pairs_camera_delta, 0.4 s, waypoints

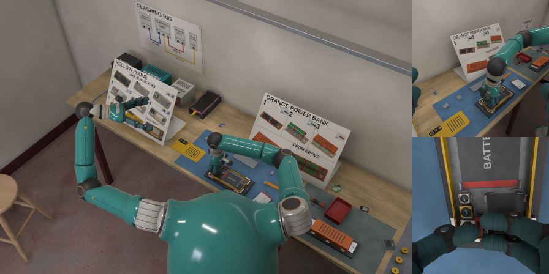R 62 145 1970, 9 56 83, -60 69 -40, 2, tips 0 -11 130, 12 8 131, -12 8 131. L -232 -90 1665, 94 3 33, 19 76 -62, 126, tips 0 75 145, 12 -74 147, -12 -74 147. Base. Camera 1609, -3 -66 -75

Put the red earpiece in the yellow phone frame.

R: position x=-1 y=+6 z=+8 rotation rx=+0.6 ry=-0.1 rz=+0.1 grip=-2 thumb thumb_x=+0 thumb_y=+4 thumb_z=-2 index index_x=+0 index_y=-4 index_z=-2 middle middle_x=+0 middle_y=-4 middle_z=-2 | L: position x=+0 y=+0 z=+0 rotation rx=+0.1 ry=+0.0 rz=-0.2
